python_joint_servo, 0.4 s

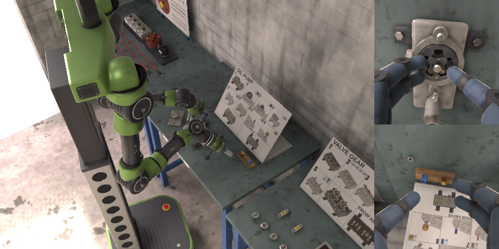R joints -28 -17 111 -51 -73 -73, 457 -132 995, 48 10 -87, -45 88 -14, 42, tips 0 -30 145, 12 30 147, -12 30 147. L joints -19 -17 106 -24 -56 -140, 407 151 925, 0 0 -100, 97 24 0, 26, tips 0 22 145, 12 -22 147, -12 -22 147. Torso joints 820. Base. Camera 36 -1225 2517, 15 65 -75, 95 -30 -8
right.servo_j([-0.496, -0.299, 1.944, -0.889, -1.268, -1.280])
right.gripper.move(0.042)
right.move_thumb(0.000, -0.030, 0.145)
right.move_index(0.012, 0.030, 0.147)
right.move_middle(-0.012, 0.030, 0.147)
left.servo_j([-0.325, -0.288, 1.845, -0.425, -0.985, -2.442])
left.gripper.move(0.026)
left.move_thumb(0.000, 0.022, 0.145)
left.move_index(0.012, -0.022, 0.147)
left.move_middle(-0.012, -0.022, 0.147)
torso.move(0.820)
base.move(0.000, 0.000, 0.000)

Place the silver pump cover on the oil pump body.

right.servo_j([-0.605, -0.212, 1.951, -0.689, -1.684, -0.851])
right.gripper.move(0.035)
right.move_thumb(0.000, -0.027, 0.145)
right.move_index(0.012, 0.026, 0.146)
right.move_middle(-0.012, 0.026, 0.147)
left.servo_j([-0.306, -0.308, 2.098, -0.517, -1.245, -2.363])
left.gripper.move(0.032)
left.move_thumb(0.000, 0.025, 0.145)
left.move_index(0.012, -0.024, 0.147)
left.move_middle(-0.012, -0.024, 0.147)
